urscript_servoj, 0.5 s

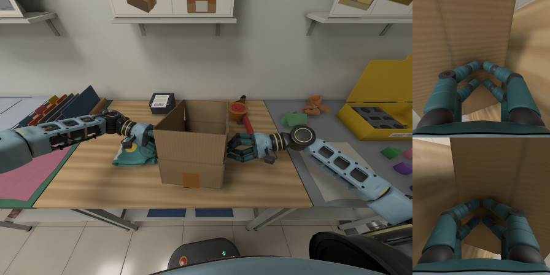R joints -4 62 -7 120 123 -54 -52, 407 -141 113, 18 93 -31, 35 24 91, 5, tips 19 -10 131, 19 11 131, -19 10 131, -19 -10 131. L joints 93 41 -118 77 -4 72 86, 466 73 114, -35 -89 -31, -16 38 -91, 4, tips 19 11 131, 19 -9 131, -19 -10 131, -19 11 131. Torso joints 637. Base. Head -9 49. Camera 131 -12 514, 65 -10 -75, -15 -99 0
servoj([-0.0705, 1.0737, -0.1179, 2.0998, 2.1498, -0.9466, -0.9101]) # right
rq_move(243) # right
set_thumb([0.019, -0.010, 0.131]) # right
set_index([0.019, 0.011, 0.131]) # right
set_middle([-0.019, 0.010, 0.131]) # right
set_ring([-0.019, -0.010, 0.131]) # right
servoj([1.6238, 0.7239, -2.0515, 1.3474, -0.0627, 1.2619, 1.5060]) # left
rq_move(247) # left
set_thumb([0.019, 0.011, 0.131]) # left
set_index([0.019, -0.009, 0.131]) # left
set_middle([-0.019, -0.010, 0.131]) # left
set_ring([-0.019, 0.011, 0.131]) # left
set_torso([0.637])
set_base([0.000, 0.000, 0.0000])
set_head([-0.1509, 0.8507])

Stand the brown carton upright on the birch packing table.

servoj([-0.2668, 1.1317, -0.0489, 2.2311, 1.9720, -0.7752, -1.0389]) # right
rq_move(237) # right
set_index([0.019, 0.014, 0.133]) # right
set_middle([-0.019, 0.023, 0.135]) # right
set_ring([-0.019, -0.011, 0.131]) # right
servoj([1.6081, 0.7549, -2.0422, 1.4495, -0.1836, 1.1130, 1.3099]) # left
rq_move(208) # left
set_index([0.019, -0.026, 0.136]) # left
set_middle([-0.019, -0.013, 0.133]) # left
set_base([0.000, 0.000, 0.0004])
